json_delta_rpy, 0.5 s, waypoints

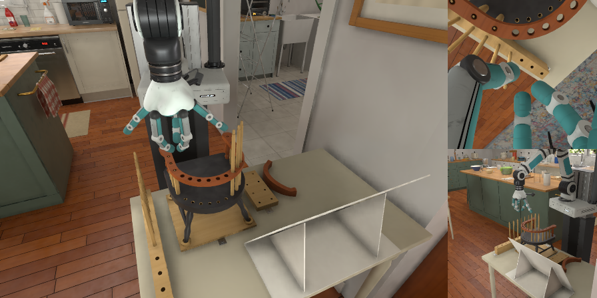R 525 28 357, 0 0 -100, 100 -8 0, 19, tips 0 -18 146, 112 -36 130, 10 14 146, -10 15 147, -113 -37 129. Base. Camera 996 66 662, -81 12 -58, 15 99 0

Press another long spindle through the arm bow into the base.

{"arm": {"position": {"x": 49.5, "y": -91.4, "z": -94.3}, "rotation": {"roll": -0.4, "pitch": -0.3, "yaw": -26.7}, "thumb": {"thumb_x": 0.0, "thumb_y": -0.3, "thumb_z": 0.0}, "index": {"index_x": 1.9, "index_y": -0.7, "index_z": -2.0}, "middle": {"middle_x": -0.4, "middle_y": 0.3, "middle_z": -0.7}, "ring": {"ring_x": -0.2, "ring_y": 0.5, "ring_z": -0.4}, "little": {"little_x": -0.1, "little_y": 0.0, "little_z": -0.1}}}
